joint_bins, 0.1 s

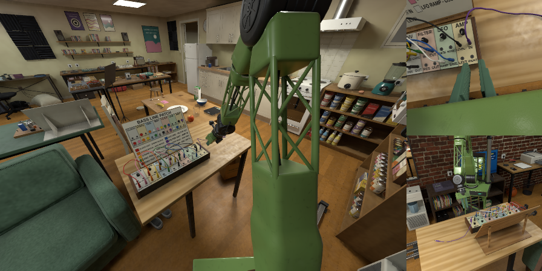R joints -6 24 130 97 16 -128, 723 132 947, 42 31 -85, 64 -77 3, 19. Torso joints 554. Base. Head -2 35. Camera 28 192 1493, 82 -3 -57, -3 -100 0

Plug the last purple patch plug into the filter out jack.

128 128 125 103 126 148 46 128 128 128 128 128 128
